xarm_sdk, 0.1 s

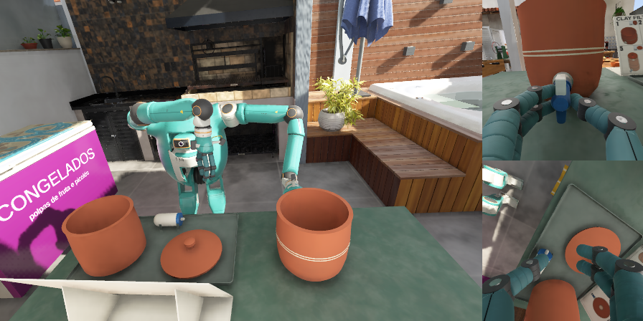R 499 128 222, 10 -10 -99, 87 49 4, 35, tips 0 -27 146, 12 26 147, -12 26 147. L 552 470 62, 100 -6 1, -5 -99 -10, 13, tips 0 16 145, 12 -14 146, -12 -14 146. Base. Camera 1265 258 639, -90 1 -44, 5 100 -8
right.set_servo_cartesian([498.9, 128.2, 221.6, 177.7, 8.1, 118.8])
right.set_gripper_position(237)
right.move_thumb(0.0, -26.7, 145.9)
right.move_index(11.5, 25.6, 146.7)
right.move_middle(-11.5, 25.5, 147.2)
left.set_servo_cartesian([551.8, 469.9, 61.6, -85.2, -84.2, -98.0])
left.set_gripper_position(89)
left.move_thumb(0.0, 15.9, 144.7)
left.move_index(11.5, -14.2, 146.2)
left.move_middle(-11.5, -14.4, 146.1)
base.move(0.0, 0.0, 0.0)

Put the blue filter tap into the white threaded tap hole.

right.set_servo_cartesian([499.6, 128.3, 221.6, 177.7, 8.1, 118.8])
right.set_gripper_position(236)
right.move_thumb(0.0, -26.4, 145.9)
right.move_index(11.5, 25.5, 146.7)
right.move_middle(-11.5, 25.7, 147.2)
left.set_servo_cartesian([552.6, 469.8, 59.7, -88.4, -64.7, -94.9])
left.set_gripper_position(0)
left.move_thumb(0.0, -5.6, 133.6)
left.move_index(11.5, 2.9, 139.1)
left.move_middle(-11.5, 3.2, 138.4)
base.move(0.1, 0.0, 0.0)
